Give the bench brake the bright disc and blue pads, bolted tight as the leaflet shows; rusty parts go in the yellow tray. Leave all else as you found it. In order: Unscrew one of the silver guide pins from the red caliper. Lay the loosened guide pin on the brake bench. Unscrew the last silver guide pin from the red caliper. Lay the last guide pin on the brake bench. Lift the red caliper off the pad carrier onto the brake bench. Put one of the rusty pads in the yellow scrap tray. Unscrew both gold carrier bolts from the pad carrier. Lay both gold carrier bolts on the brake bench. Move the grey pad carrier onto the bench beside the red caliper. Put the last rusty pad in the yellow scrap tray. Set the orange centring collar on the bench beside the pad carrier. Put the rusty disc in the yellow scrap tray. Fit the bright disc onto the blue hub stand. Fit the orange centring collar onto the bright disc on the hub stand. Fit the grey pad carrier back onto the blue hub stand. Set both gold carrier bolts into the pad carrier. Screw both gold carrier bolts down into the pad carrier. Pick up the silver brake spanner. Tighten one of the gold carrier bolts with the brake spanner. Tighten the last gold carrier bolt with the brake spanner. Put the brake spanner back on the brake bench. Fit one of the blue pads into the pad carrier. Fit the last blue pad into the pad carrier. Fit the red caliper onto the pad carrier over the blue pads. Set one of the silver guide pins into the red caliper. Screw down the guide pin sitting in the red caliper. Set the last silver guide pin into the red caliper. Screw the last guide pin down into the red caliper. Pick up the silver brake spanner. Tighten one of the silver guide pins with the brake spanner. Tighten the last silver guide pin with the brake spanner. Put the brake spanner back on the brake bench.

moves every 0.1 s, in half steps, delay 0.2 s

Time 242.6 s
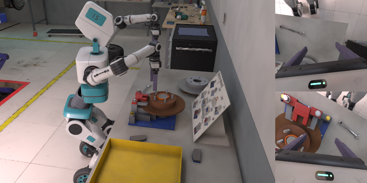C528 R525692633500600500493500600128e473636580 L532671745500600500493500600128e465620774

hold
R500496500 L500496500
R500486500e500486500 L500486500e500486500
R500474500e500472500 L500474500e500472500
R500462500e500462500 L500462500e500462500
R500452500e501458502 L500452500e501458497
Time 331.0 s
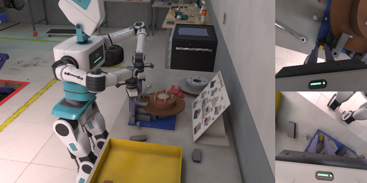C528 R490712580500600500478500598025e451629518 L501712638500600500528500404026e503617708

R500500500500616500500 L500500500500592500500
R500500500500616500500 L500500500500592500500
R500500500502616499500 L498500501500592500500
R500500500502616499500e497492499 L500500500500592500500
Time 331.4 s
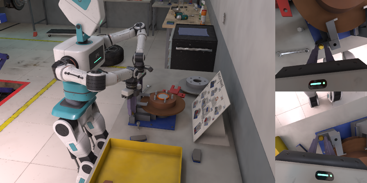C528 R490712580500600499569500572025e451629518 L501712638500600500452500412026e503618709

R498500501500616500500 L500500500500592500500
R501500502500614500500 L500500500500592500500e500502500
R500500500500614500500 L500500500500592500500
R499500498500616500500 L500500500500592500500
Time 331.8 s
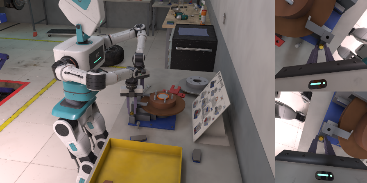C528 R490712580500600500600500494025e451628518 L501712638500600500407500464026e503620709

R500500500500616500500e502492504 L500500500500592500500
R500500500500616500500 L500500500500594500500
R500500500500616500500 L500500500500594500500
R500500500500616500500e498492501 L500500500500592500500e500502500
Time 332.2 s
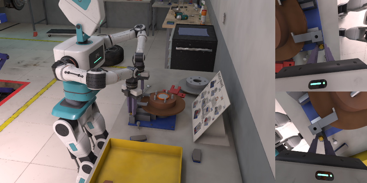C528 R490712580500600500568500427025e451627519 L501712638500600500403500523026e504621710

R500500500500616500500 L500500500500592500500
R500498500500616500500 L500500500500592500500
R500500500500616500500 L500500500500592500500
R500500500500616500500e500488504 L500500500500592500500e501502497
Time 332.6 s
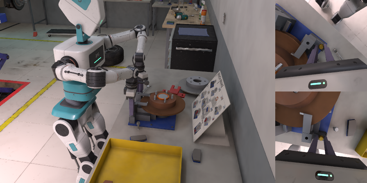C528 R490712580499600500487500401025e451625519 L501712638500600500441500581026e504623710

R500500500500616500500 L500500500502592499500
R500500500500614500500 L500500500500592500500
R500500500500606500474 L500500500500586500474
R500500500500568500500 L501500502500554500500
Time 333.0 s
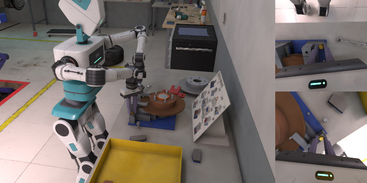C528 R490712580500600501410500456025e451623519 L501712638500600500515500599026e504624710

L500500500
R501500502500504500500
L500500500500500500500
hold
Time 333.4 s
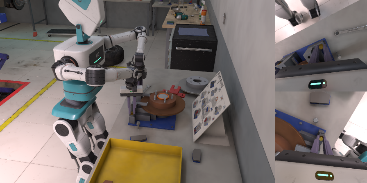C528 R490712580500600501400500495015e450623519 L501712638500600500546500589017e504625711

R500500500500490500500 L500500500500492500500
R500500500500450500500 L500500500500456500500e499490498
R500500500500408500500 L500500500500418500500
R500500500500388500500e501500502 L500500500500402500500
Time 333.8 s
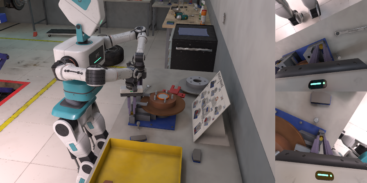C528 R490712580500600500401500488015e451623519 L501712638500600500540500592016e504625711

R500500500500382500500 L500500500500398500500
R500500500500382500500 L500500500500396500500e500492496
R500500500500382500500 L500500500500396500500
R500500500500382500500 L500500500500396500500
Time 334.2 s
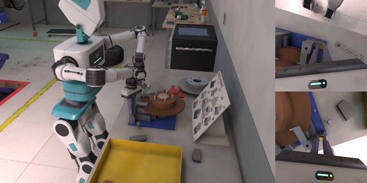C528 R490712580500600500434500425015e451624519 L501712638500600500478500598016e504624710

R500500500500382500500 L500500500500396500500e498492496
R500500500500384500500 L500500500500398500500
R500500500500384500500e499502498 L500500500500398500500
R500500500500382500500 L500500500500396500500
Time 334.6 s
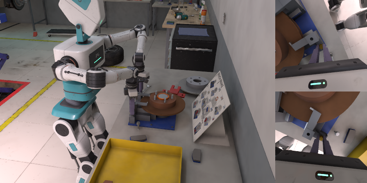C528 R490712580500600500528500404015e451626519 L501711638500600500411500545016e504622710

R500500500500382500500 L500500500500396500500
R500500500500382500500 L500500500500396500500e499490498
R500500500500382500500 L500500500500396500500
R500500500500382500500 L500500500500398500500
